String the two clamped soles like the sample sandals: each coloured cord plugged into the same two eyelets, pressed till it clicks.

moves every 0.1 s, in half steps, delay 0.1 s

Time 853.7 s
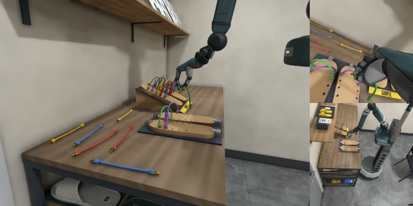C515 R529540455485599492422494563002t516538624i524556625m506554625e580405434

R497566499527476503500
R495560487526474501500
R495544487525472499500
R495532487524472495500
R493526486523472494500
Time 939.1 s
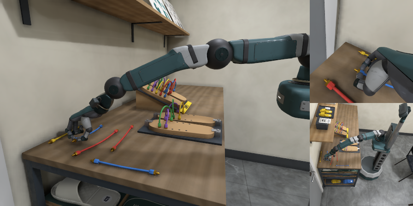C515 R430575397485594469409499541001t518534606i519557608m507544563e549498405

R500458500e500460500
R500466500m500499502e502466499
R500470500e503470501
R500468500e500468500
R500468500e502470499
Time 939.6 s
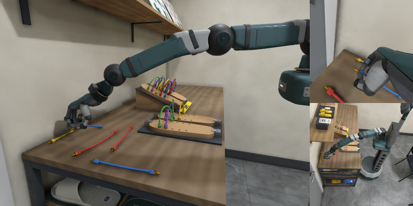C515 R430566397485594469409499541001t518534606i518557608m507544566e549490405

R500470500e503470501
R500468500e500468500
R500470500e503468501
R500474500e503472501
R500480500500500500500e503476501
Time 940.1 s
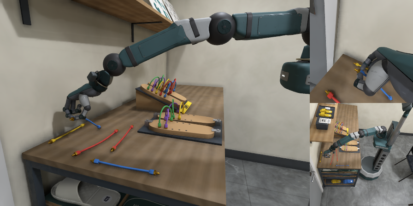C515 R430557397485594469409499541001t518534606i518557608m507544566e549480405

R500480500e503478501
R500480500e503480501
R501484502e503482501
R501484502e499484503
R500482500e500482500
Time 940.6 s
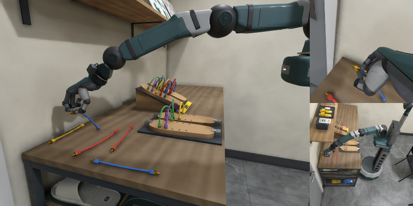C515 R430552397485594469409499541001t518534606i518557608m507544566e549475405

R500482500e499482498
R500484500e499484498
R500486500e500486500
R500486500e499486498
R500486500e500486500
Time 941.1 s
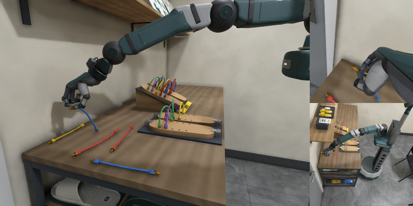C515 R430548397485594469409499541001t518534606i518557608m507544566e549471405

R500488500e500486500
R500488500e500488500
R500488500e500488500
R501488502e498488501
R501488502e498486501
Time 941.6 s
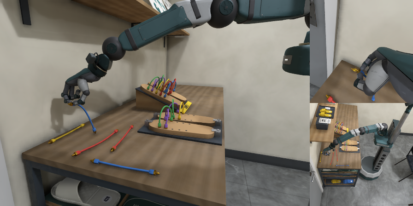C515 R430545397485594469409499541001t518534606i518557608m507544566e549469405

R500486500e500486500
hold
hold
hold
hold
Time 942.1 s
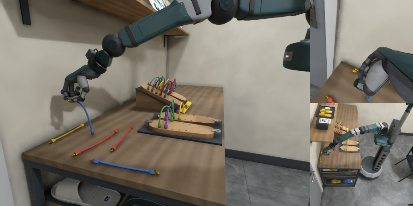C515 R430543397485594469409499541001t518534606i518557608m507544566e549467405

hold
R522476520500502500500
R546452538500506500500
R567438543502504499500t500501500
R580446538504500499500t501502499i501497498m500501500
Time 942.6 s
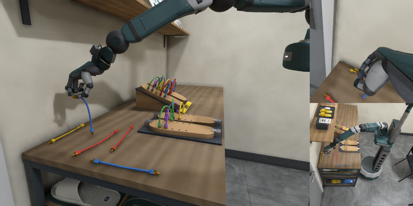C515 R436536402484594469410498543001t517534606i518557608m507544566e552446407

R590462524510494498500i501496498m500501499
R600476510515486499500t501503498m500501498
R608488498516482498500t500504498i501495498
R611494493518480496500m500500498
R609496489515482494500t500505498i501494497
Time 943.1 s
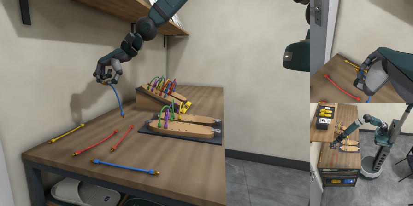C515 R459529406485596477407494535001t518534606i519557608m507545564e561423408

R610496485511484494500
R611496484507490491500
R610496487504494488500
R611496499501498487500
R610496515501504485500
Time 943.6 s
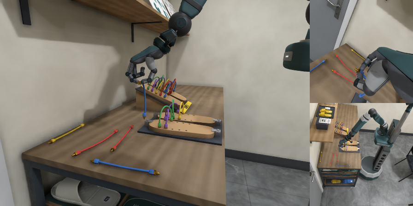C515 R491528403494599484403498524001t518534606i519557608m507545563e576404407

R609494528499508485500
R605494536499510485500
R603494541499510485500
R604496545498512484500
R603496547498514484500
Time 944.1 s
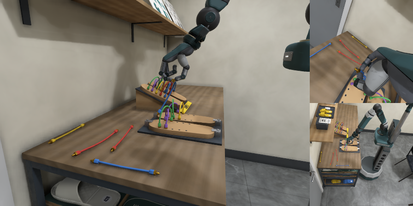C515 R517526410503599484405508530001t518534606i519557608m507545563e587396410

R602496550499516485500
R594494559499520485500
R583494569497524486500
R564496568498524490500
R544500562499522492500
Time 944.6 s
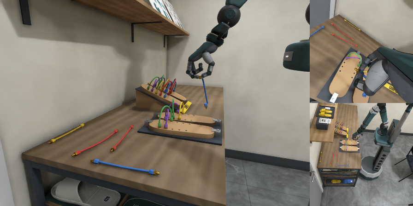C515 R545525425512597480414520547001t518534606i519557608m507545563e603388415

R529512549499520496500
R516528532498518501500
R495542504496512508500i500495498
R476552477497506514500t500503499i500496499
R463556458496502518500t500502499i500497499m500500501
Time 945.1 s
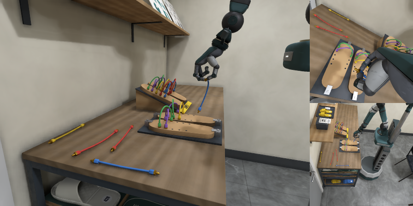C515 R549531431507597475422521559001t518534606i518557608m507545563e595393420

R458556450495502521500t500503499i501496498m500500502
R454558445494502524500t500504498
R451558442492502524500i501495497
R451562443491502522500t501505498m500500499
R455568448491502521500i501494497
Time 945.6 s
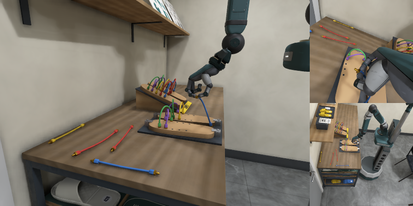C515 R536546417488595470420508559001t518534606i519557608m507545565e572410417

R460574455490500519500t501506497
R464578460491500516500m500501499
R470578464492500514500t500506497
R474578469493500511500
R480570475495500508500
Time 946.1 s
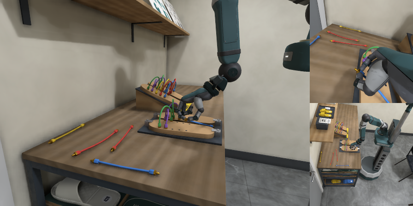C515 R526566407475589463419502559001t518534606i519556608m507545563e555435412

R487558483497498503500
R493536492t500505498i501495497
Rt500503499i501497498
Rt500502499m500499501
Ri500497498m500499502
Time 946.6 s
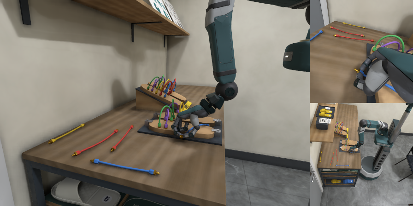C515 R523577404473588461419501558001t518534606i519556608m507545563e552444410

Rm500499503
hold
Rt500502499i500498499m500500501
Rt500501500i500499500m500500499
Rt500498500i500501500
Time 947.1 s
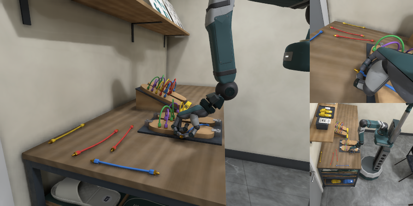C515 R523577404473588461419501559001t518534606i518556608m507544566e552444410

Rt500496501i500504500
Rt500493500i499509500
Ri499509499m500499504
Rt499497499m500500506
Rm500500506
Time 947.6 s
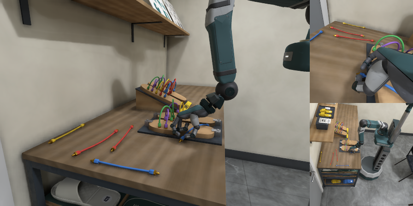C515 R523577404473588461419501559011t518528607i518564608m507544566e552444410

R500494500i500501500m500500505
R500472500m500500504
R502460499
R502472499
hold
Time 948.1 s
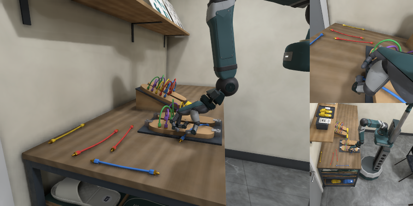C515 R524571404473588461419501559013t517527606i518567607m507544574e554438410

hold
hold
R500500500i500500501
Rt501496506i499506508m499500507
Rt501485516i501519517m498505526
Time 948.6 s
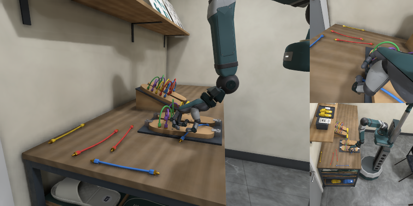C515 R524571403473588461419501558013t517527606i518567608m507544574e554438410

Rt500471518i504532516m498530545
Rt501468511i506530508m499552542
Rt498476502i505516501m501554525
Rt498488498i503507498m503534506
Rt497494499i502503499m502517500
